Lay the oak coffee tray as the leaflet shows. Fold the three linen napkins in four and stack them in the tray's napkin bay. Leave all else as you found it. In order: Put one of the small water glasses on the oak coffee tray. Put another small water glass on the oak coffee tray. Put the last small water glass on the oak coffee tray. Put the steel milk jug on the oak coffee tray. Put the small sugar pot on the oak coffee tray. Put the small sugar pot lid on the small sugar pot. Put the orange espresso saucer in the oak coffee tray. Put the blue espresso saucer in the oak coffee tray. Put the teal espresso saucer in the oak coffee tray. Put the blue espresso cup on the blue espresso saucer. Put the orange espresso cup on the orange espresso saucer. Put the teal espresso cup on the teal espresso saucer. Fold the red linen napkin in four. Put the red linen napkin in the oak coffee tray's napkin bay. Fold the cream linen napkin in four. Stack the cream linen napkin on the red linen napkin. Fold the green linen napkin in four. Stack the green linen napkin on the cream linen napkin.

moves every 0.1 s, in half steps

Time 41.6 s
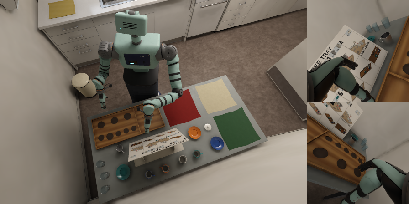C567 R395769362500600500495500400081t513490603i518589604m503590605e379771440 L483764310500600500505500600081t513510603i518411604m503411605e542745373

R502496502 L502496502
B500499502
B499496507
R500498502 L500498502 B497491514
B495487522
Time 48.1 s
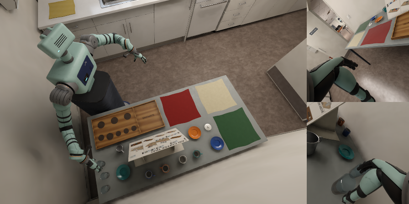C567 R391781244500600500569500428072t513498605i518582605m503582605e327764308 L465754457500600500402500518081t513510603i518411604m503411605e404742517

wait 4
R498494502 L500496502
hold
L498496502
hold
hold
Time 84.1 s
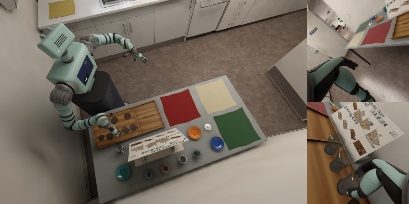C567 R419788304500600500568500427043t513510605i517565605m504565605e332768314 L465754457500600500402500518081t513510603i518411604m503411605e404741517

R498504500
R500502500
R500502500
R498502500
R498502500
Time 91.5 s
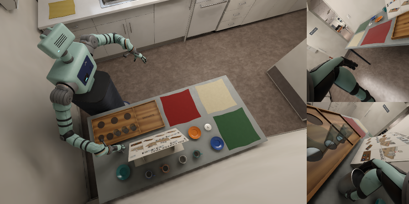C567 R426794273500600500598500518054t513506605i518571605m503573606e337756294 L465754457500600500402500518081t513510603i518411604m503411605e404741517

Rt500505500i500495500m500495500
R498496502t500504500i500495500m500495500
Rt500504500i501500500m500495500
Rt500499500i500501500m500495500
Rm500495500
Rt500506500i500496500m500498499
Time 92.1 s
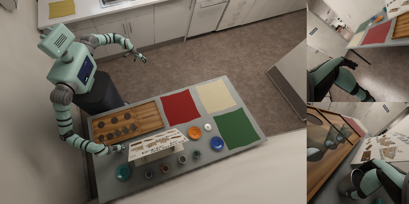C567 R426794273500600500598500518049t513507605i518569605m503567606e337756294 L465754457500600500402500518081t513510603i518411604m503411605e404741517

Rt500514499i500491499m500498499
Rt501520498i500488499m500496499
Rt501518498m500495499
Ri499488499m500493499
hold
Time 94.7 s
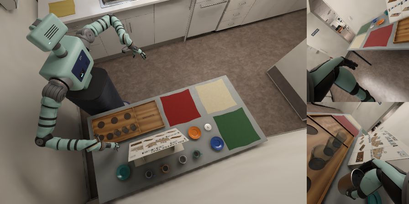C567 R416781277500600500600500499045t513510604i518567605m503567605e322722281 L465741457500600500402500518081t513510603i518411604m503411605e406702527

R441496523500532500500
R441496523500532500500
R441496521500532500500
R441498521500532502500
R443498522500532502500
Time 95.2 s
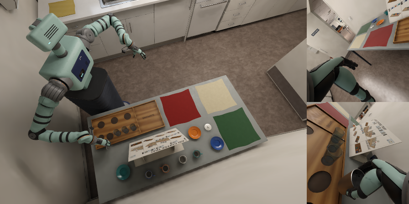C567 R400781283500600500595500469045t513510604i518567605m503567605e305726293 L464741457500600500402500518081t513510603i518411604m503411605e406702527

R443498524500532500500 L500498500
R443504532500530500500
R444510540500528500500
R453514542500522502500
R464518538500516502500
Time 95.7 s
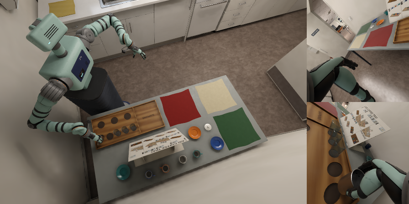C567 R385783292500600500583500444045t513510604i518567605m503567605e292732313 L464741457500600500402500518081t513510603i518411604m503411605e406702527

R477520526500510500500
R489520514
R497512506
hold
hold
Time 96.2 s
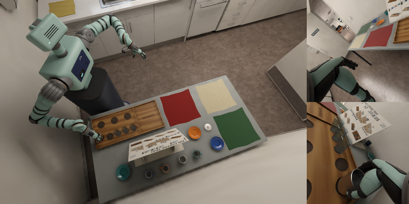C567 R382787296500600499580500440045t513510604i518567605m503567605e290734320 L464741457500600500402500518081t513510603i518411604m503411605e406702527

hold
hold
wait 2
R502498498
hold
hold
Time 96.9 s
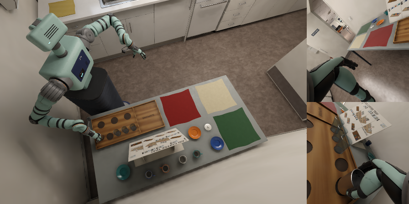C567 R382787296500600500580500440045t513510604i518567605m503567605e291734320 L464741457500600500402500518081t513510603i518411604m503411605e406702527

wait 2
R500498500
R500502498
R500504498
R502502500
R502502500
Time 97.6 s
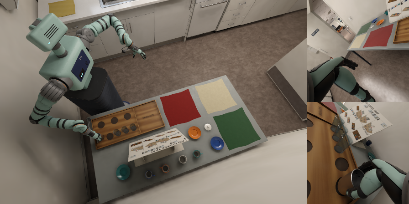C567 R382789295500600500580500440045t513510604i518567605m503567605e291734320 L464741457500600500402500518081t513510603i518411604m503411605e406702527

R500504500
R498504500
R498504500
R500504500
R500502500
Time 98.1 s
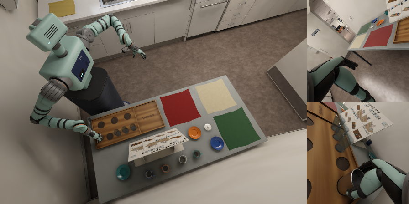C567 R382790295500600499580500440045t513510604i518567605m503567605e291735320 L464741457500600500402500518081t513510603i518411604m503411605e406702527

R500502500
R500504500
R500504500
hold
R500498500t500518498m501494499
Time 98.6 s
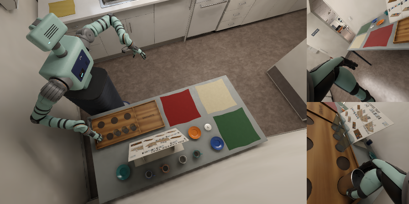C567 R382791296500600499580500440045t513510604i518567605m503567605e291735321 L464741457500600500402500518081t513510603i518411604m503411605e406702527

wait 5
Rt500514498i500492499m500496499
Rt500505500i500497500m500498500
Rt500499500i500501500m500501500
Rt500499500i500501500m500501500
Rt500498500i500502500m500502500
Rt500498500i500502500m500503500
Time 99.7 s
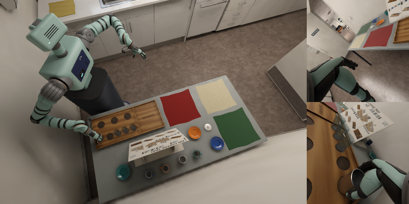C567 R382791296500600499580500440049t512507605i518569605m503569606e291735321 L464741457500600500402500518081t513510603i518411604m503411605e406702527

Rt500495500i500506500m500507500
Rt500490500i500511500m500511500
Ri500511500m500511500
Rt501494500
hold
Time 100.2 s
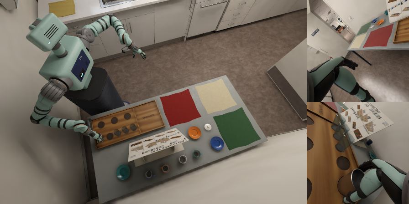C567 R382791296500600500580500440072t513497605i518581605m503581606e291735321 L464741457500600500402500518081t513510603i518411604m503411605e406702527

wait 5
R500496500
R502482498
R505466497
R509448498
R517436497500498500500
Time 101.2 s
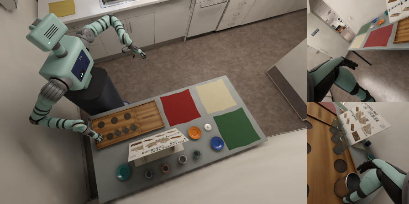C567 R383784295500600500580500440072t513497605i518581605m503582606e291734319 L464741457500600500402500518081t513510603i518411604m503411605e406702527

R532434502500492500500
R549436509502486500500
R563440514502482500500
R570446517500480500500
R574448520500478500500
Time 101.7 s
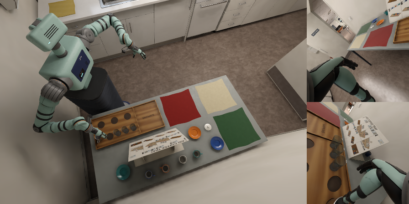C567 R397768298500600500588500452072t513497605i518581605m503582606e304735303 L464741457500600500402500518081t513510603i518411604m503411605e406702527

R573448522502478500500
R573448524502480500500
R572450526500482498500
R572454528500484498500
R571454532500486500500
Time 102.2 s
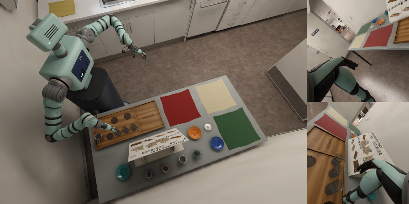C567 R418755305500600500595500468072t513497605i518581605m503582606e330735288 L465742457500600500402500518081t513510603i518411604m503411605e406702527

R571454532500486500500
R569454531502486498500
R560458528502488498500
R548466523500490498500e567492499
R535474517500492498500e550498503
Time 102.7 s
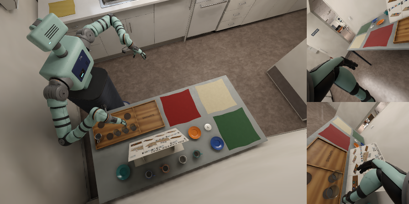C567 R436744313499600500598501480072t513497605i518581605m503582606e355731283 L465742457500600500402500518081t513510603i518411604m503411605e406702527

R522480512
R509490506500498500500
R502494502
hold
hold
hold
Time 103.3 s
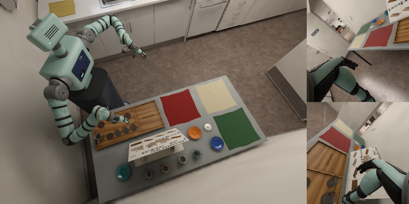C567 R439742314499600500598501482072t513497605i518581605m503582606e360730283 L465742457500600500402500518081t513510603i518411604m503411605e406702527

hold
hold
R496498501
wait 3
B500501499
B500503496
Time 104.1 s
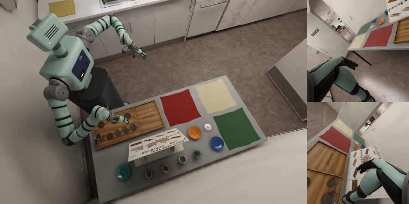C567 R439742314499600500598501482072t513497605i518581605m503582606e360730283 L465741457500600500402500518081t513510603i518411604m503411605e406702527

B500506491
B499510485
B499513481
B499516476
B499519471
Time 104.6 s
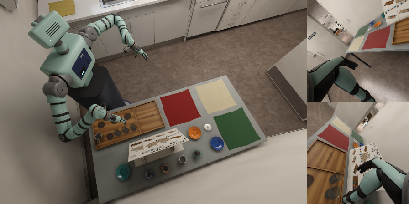C567 R433742315500600500597500475072t513497605i518581605m503582606e353730289 L469741456500600500403500525081t513510603i518411604m503411605e415702530

B499523467
B500526463
B500528458
B499531453
B499535449
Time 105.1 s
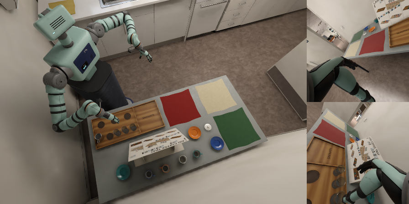C567 R421742319500600500591501460072t513497605i518581605m503582606e338730305 L479742452500600500409500540081t513510603i518411604m503411605e436702534

B499537446
B499539443
R500496502 B500542439
B500544435
B500546432
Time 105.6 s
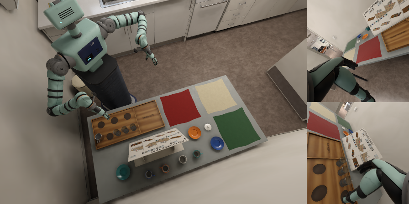C567 R404742328500600500579500439072t513497605i518581605m503582606e321730333 L492741444500600500420500561081t513510603i518411604m503411605e468702533

B500548429
B500550427
B500551424
B500552422
B500554421
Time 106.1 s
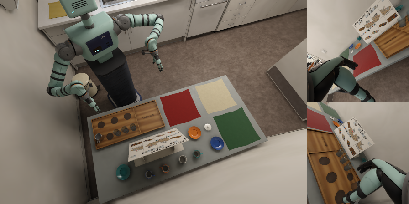C567 R387742345500600500559500419072t513497605i518581605m503582606e309730372 L505741430500600500441500581081t513510603i518411604m503411605e507702522

B500556419
B501556418
B501556417
B501557416
B501558415
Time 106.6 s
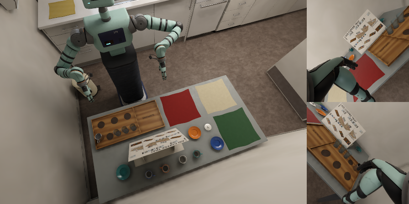C567 R375742367500600500530500405072t513497605i518581605m503582606e310730418 L514741411500600500470500595081t513510603i518411604m503411605e545702498

B501558415
B500557415
B500557416
B501557417
B501556417
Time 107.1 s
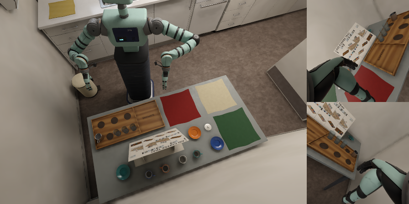C567 R371742393500600500497500400072t513497605i518581605m503582606e325730462 L516741390500600500502500600081t513510603i518411604m503411605e574702462

B500555418
B500554421
B501553422
B501552424
B500550427
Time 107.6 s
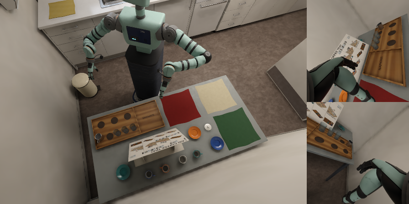C567 R375742417500600500468500405072t513497605i518581605m503582606e352730497 L512741370500600500532500595081t513510603i518411604m503411605e589702421

B500548429
B500546432
B500544435
B499542438
B499540441
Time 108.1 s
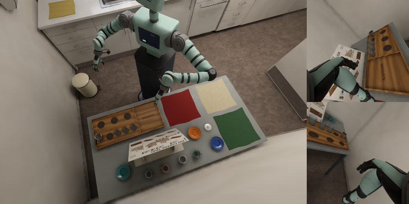C567 R383742435500600500445500417072t513497605i518581605m503582606e382730519 L504742355500600500555500583081t513510603i518411604m503411605e592702385

B500538445
B500535449
B499532453
B499529457
B499526462
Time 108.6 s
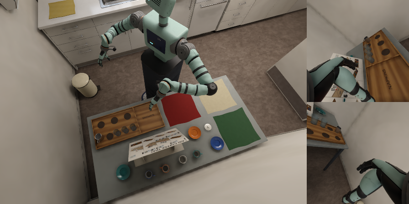C567 R392742447500600500430500428072t513497605i518581605m503582606e408730530 L497742346500600500570500572081t513510603i518411604m503411605e588702358

B499523466
B500519471
B500516476
B499514480
B499511485
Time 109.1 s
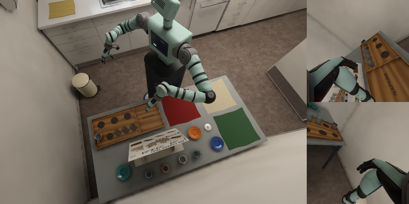C567 R397742452500600500424501435072t513497605i518581605m503582606e423730534 L492742341500600500576500565081t513510603i518411604m503411605e583702343

B500507490
B500503494
hold
R499498506498500500500
R499498504
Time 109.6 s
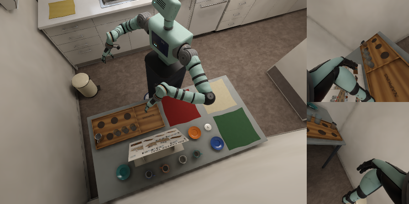C567 R398742453500600500423500437072t513497605i518581605m503582606e426730535 L490742341500600500577500563081t513510603i518411604m503411605e582702340

hold
hold
hold
L517494497t500499500
L534490494t500490503i500506502m500503501
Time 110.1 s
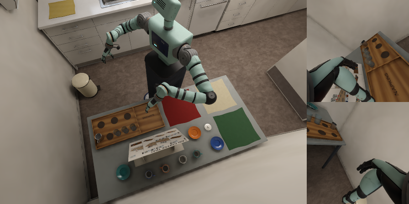C567 R398742453500600500423500437072t513497605i518581605m503582606e426730534 L493741341500600500577500563081t513510604i518411604m503411605e583701341

L553486490500498500500t500498501i500502501m500502500
L568484486500496500500t500491502i500504501m500503500
L568484486t500483502i500509502m500505500
L559484487500498500500t500502500i500499500m500501500
L553486490i500496499e497314546
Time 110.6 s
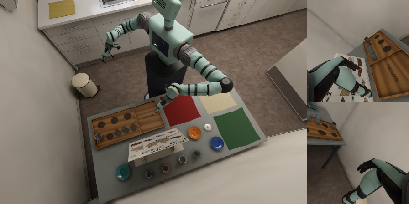C567 R399742453500600500423500437072t513497605i518581605m503582606e426730535 L509738337500600500576501565069t513499606i518420607m503415606e599677349

L559484489e457276567
L578478484500498500500
L589474482502496500500
L593474481502496500500
L596478477500496500500
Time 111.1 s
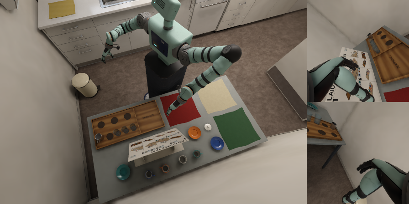C567 R398742453501600500423500437072t513497605i518581605m503582606e426730534 L531732332499600500575501566080t513507604i518415605m503414606e593637369

L596480477500496498500
L579482482
L558486485500498500500
L545488486500498500500
L544488484e509496516
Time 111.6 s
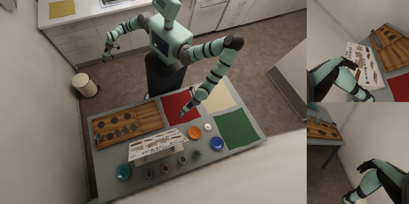C567 R398742453500600500423500437072t513497605i518581605m503582606e426730534 L550729327499600500573501568080t513507604i518415605m503414606e595630380

L552488473500496498500e518506512
L563488457e514508503
L562492441500496500500
L555494427500494500500
L548494420500494498500
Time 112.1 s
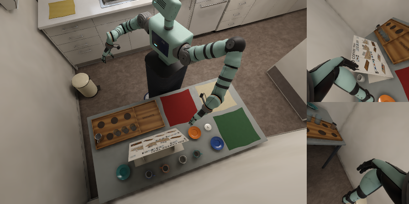C567 R399742453500600500423500437072t513497605i518581605m503582606e426730534 L565727311499600501570500571080t513507604i518415605m503414606e598633379

L544494419498494498500
L544496421498496500500
L544496421498496500500
L540496430498494500500
L533496443
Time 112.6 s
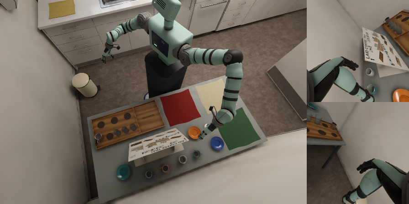C567 R398742453500600500423500437072t513497605i518581605m503582606e426730534 L577726290499600501567500574080t513507604i518415605m503414606e596641367

L524494458
L516494470498498500500
L509496485
hold
hold
